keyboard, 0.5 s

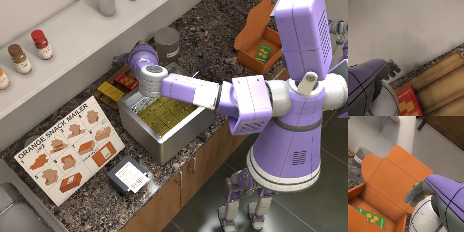R 592 1122 1192, -32 91 26, -72 -41 56, 73, tips 15 3 125, 21 91 125, 4 91 125, -13 91 122. L -211 1235 1082, 1 100 -2, 84 -2 -54, 96, tips 16 32 111, 21 -125 110, 4 -125 113, -13 -125 109. Base. Camera 2234, 0 83 55, 100 1 0

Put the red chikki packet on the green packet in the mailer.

R> x1 L> a20 s13 e1 middle 0 -1 -1 ring 0 -4 -3
